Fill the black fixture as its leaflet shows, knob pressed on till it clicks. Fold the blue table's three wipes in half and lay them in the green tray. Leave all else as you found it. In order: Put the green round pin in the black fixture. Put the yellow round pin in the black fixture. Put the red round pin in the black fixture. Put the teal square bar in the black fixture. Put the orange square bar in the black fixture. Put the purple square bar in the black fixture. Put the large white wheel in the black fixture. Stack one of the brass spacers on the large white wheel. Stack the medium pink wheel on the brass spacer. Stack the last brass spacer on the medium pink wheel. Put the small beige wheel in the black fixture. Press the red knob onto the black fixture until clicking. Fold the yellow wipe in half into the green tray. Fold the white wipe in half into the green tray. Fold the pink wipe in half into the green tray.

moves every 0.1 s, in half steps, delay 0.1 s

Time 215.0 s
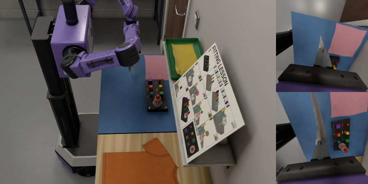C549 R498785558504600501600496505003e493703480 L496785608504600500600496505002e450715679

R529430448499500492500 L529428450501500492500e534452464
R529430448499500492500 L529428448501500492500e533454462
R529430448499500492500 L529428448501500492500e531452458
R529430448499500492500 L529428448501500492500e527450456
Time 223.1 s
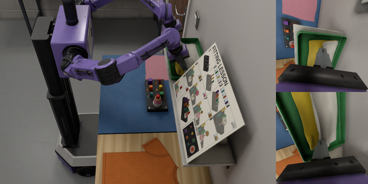C549 R563744502543590502590457504003e474699448 L561744552544590502590456504002e485697616

R478518499499500508500 L478518501499500508500
R482516499500500506500 L482514501500500506500
R486510499 L486510499500500504500
R490506499500500504500 L492506499500500504500
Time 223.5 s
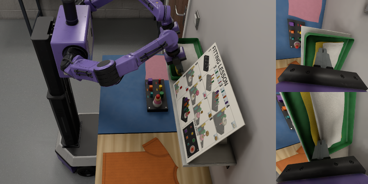C549 R559748502538592502592462505003e474699447 L556748552539592502592461504002e485697618

hold
L498502500
Le502506502
hold
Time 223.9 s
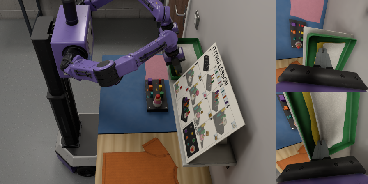C549 R558749502537593502593463505003e474699446 L555749551538593502593462505002e485697618

hold
R500500500500500498513 L500500500500500500513
hold
hold
